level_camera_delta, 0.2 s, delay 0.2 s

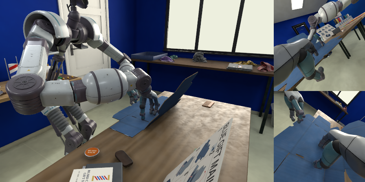R 65 436 868, -2 100 -3, 62 4 79, 67, tips 22 14 153, 29 101 154, 6 101 154. L -14 457 1065, 20 81 -54, -27 58 77, 34, tips 23 -21 139, 23 -96 140, 9 -55 93. Base. Camera 461, 0 33 94, 100 -1 0

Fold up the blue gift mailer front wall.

R497513498496500503504t500500500i502505501m499503501 L508503495500500500501t501501500i500500500m500500500 B500500500
